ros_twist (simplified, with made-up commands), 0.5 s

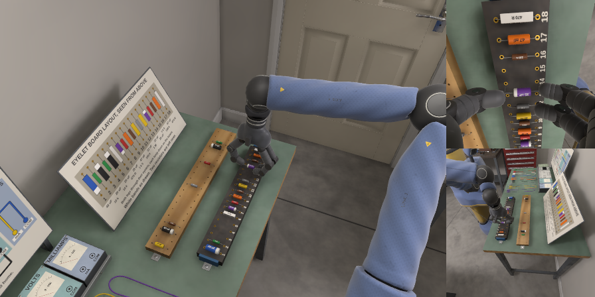R 513 -656 901, -1 20 -98, -100 9 3, 42, tips 0 -33 159, 15 34 160, -15 30 159. Base. Camera 232 147 1945, 28 -60 -75, -91 -42 0

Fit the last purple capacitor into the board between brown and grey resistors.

twist: {linear: {x: 0.000, y: -0.001, z: -0.015}, angular: {x: 0.00, y: 0.00, z: 0.00}}
gripper: {position: 0.027}
thumb: {thumb_x: 0.000, thumb_y: 0.000, thumb_z: 0.000}
index: {index_x: 0.000, index_y: 0.000, index_z: 0.000}
middle: {middle_x: 0.000, middle_y: 0.000, middle_z: 0.000}
cmd_vel: {linear: {x: 0.000, y: 0.000}, angular: {z: 0.000}}
